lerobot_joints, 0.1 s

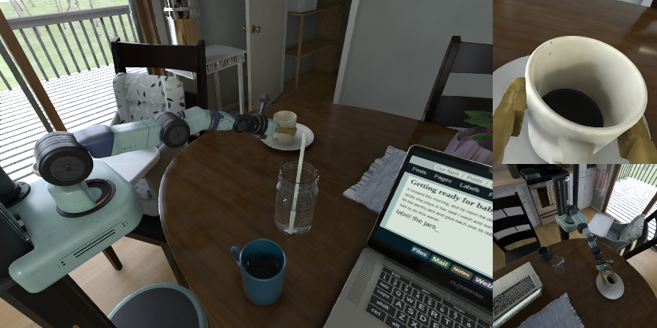R joints 8 89 25 6 2 -6, 673 -81 63, 90 -12 -43, -13 -99 0, 77. Torso joints 642. Camera 18 -528 513, 57 55 -61, 68 -74 -4
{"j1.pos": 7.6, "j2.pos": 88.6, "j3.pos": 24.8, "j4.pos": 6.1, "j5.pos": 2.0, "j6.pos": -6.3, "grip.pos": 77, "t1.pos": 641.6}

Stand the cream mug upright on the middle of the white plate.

{"j1.pos": 7.6, "j2.pos": 88.7, "j3.pos": 24.8, "j4.pos": 5.4, "j5.pos": 1.9, "j6.pos": -5.6, "grip.pos": 100, "t1.pos": 641.6}
